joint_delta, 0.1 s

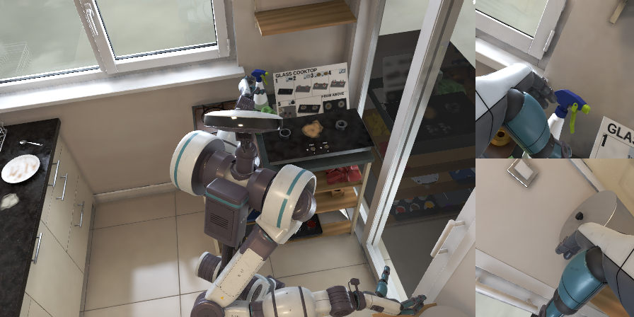R joints -40 -21 67 143 46 -17 89, 82 -616 250, 95 -27 -17, -29 -95 -12, 119, tips 21 -14 152, 30 130 154, 6 130 155. L joints 37 14 3 102 -17 -52 89, 856 397 231, 86 -19 -48, -32 -93 -21, 80, tips 21 -8 153, 30 -108 155, 6 -107 155. Torso joints 513. Base. Camera -701 -526 1660, 54 39 -74, 51 -86 -8

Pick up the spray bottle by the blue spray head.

R499500499500500501499500t500500500i500500500m500500500 L494483505476440542627501t500500500i500500500m500499500
